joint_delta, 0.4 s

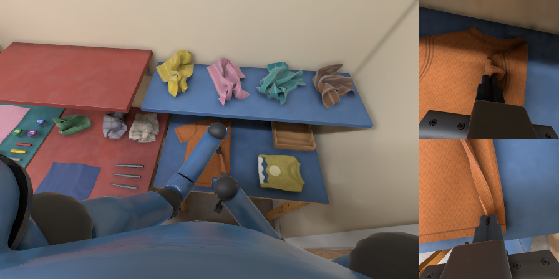R joints -46 -14 119 -15 -89 44, 346 -26 829, 37 0 -93, 1 -100 0, 5. L joints -26 15 82 -15 -68 28, 608 21 833, 55 0 -84, 0 -100 0, 3. Torso joints 691. Base. Camera 98 7 1601, 51 6 -86, 11 -99 0

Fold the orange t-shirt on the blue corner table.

R500500500500500500509 L500500500500500500515 B500500500
